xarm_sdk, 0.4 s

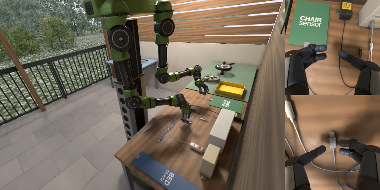R 346 121 819, 17 0 -98, -3 -100 0, 29, tips 0 -24 129, 12 22 131, -12 22 131. L 390 418 926, 59 -1 -81, -2 -100 0, 26, tips 0 22 129, 12 -21 131, -12 -21 130. Base. Camera 634 -726 1574, -57 65 -50, 78 61 -9
right.set_servo_cartesian([345.7, 121.0, 819.1, -179.8, -10.0, -2.0])
right.set_gripper_position(195)
right.move_thumb(0.0, -23.9, 129.5)
right.move_index(11.5, 22.2, 130.6)
right.move_middle(-11.5, 22.2, 130.6)
left.set_servo_cartesian([390.1, 418.2, 926.2, -180.0, -36.3, -1.2])
left.set_gripper_position(175)
left.move_thumb(0.0, 21.9, 129.5)
left.move_index(11.5, -21.1, 130.5)
left.move_middle(-11.5, -21.1, 130.3)
base.move(0.0, 0.0, 0.0)

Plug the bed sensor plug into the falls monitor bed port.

right.set_servo_cartesian([345.5, 119.5, 804.3, -179.8, -10.0, -2.0])
right.set_gripper_position(193)
right.move_thumb(0.0, -23.9, 129.4)
right.move_index(11.5, 21.6, 130.0)
right.move_middle(-11.5, 21.6, 130.0)
left.set_servo_cartesian([390.0, 418.0, 926.3, -180.0, -36.3, -1.2])
left.set_gripper_position(177)
left.move_thumb(0.0, 21.6, 129.3)
left.move_index(11.5, -21.6, 130.4)
left.move_middle(-11.5, -21.6, 130.1)
